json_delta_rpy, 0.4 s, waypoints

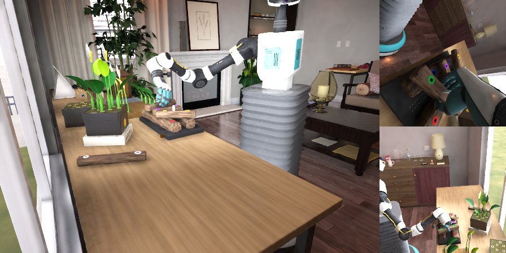R 511 -427 101, 32 -8 -94, 5 100 -7, 37, tips 14 20 124, 21 72 126, 4 72 126, -12 71 122, -27 68 109. Base. Camera 1354 461 383, -73 -60 -32, -63 78 -2

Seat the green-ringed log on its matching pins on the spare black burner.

{"arm": {"position": {"x": 0.2, "y": -0.4, "z": -10.3}, "rotation": {"roll": -0.1, "pitch": 0.0, "yaw": 0.0}, "grip": 0.23, "thumb": {"thumb_x": 1.3, "thumb_y": 22.9, "thumb_z": -5.9}, "index": {"index_x": -0.8, "index_y": -13.0, "index_z": -2.8}, "middle": {"middle_x": 0.3, "middle_y": -7.0, "middle_z": -1.8}, "ring": {"ring_x": -0.1, "ring_y": -3.8, "ring_z": -1.1}, "little": {"little_x": 0.1, "little_y": 0.4, "little_z": 0.0}}, "base": {"forward": -0.2, "left": -0.3, "turn_left": 0.0}}
